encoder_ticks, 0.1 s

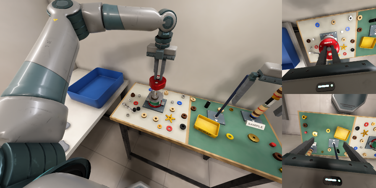R joints 101 44 -82 103 -79 103 -120, 586 -247 993, 0 0 -100, 0 100 0, 128. L joints 115 33 -106 96 111 -87 64, 617 170 988, 0 0 -100, 8 -100 0, 19. Torso joints 587. Base. Camera 131 36 1319, 66 33 -68, 44 -90 0
3200,2553,1111,3220,1155,3219,688,128,3362,2422,846,3140,3309,1062,2776,19,587,0,0,2048

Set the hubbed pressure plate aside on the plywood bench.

3198,2532,1110,3220,1155,3215,709,88,3368,2428,849,3129,3313,1051,2761,0,588,0,0,2048
